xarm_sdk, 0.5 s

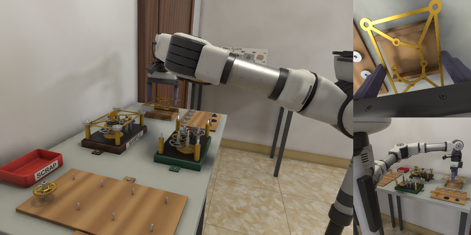R 764 -307 61, 1 0 -100, 100 -1 1, 96. Base. Camera 470 513 294, 25 -91 -33, -96 -29 6
arm.set_servo_cartesian([763.5, -306.9, 60.8, 179.6, -0.2, 89.6])
arm.set_gripper_position(741)
base.move(0.0, 0.0, 0.0)

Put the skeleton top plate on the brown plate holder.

arm.set_servo_cartesian([763.3, -308.1, 39.5, 179.7, -0.1, 90.1])
arm.set_gripper_position(677)
base.move(-0.1, -0.1, 0.0)
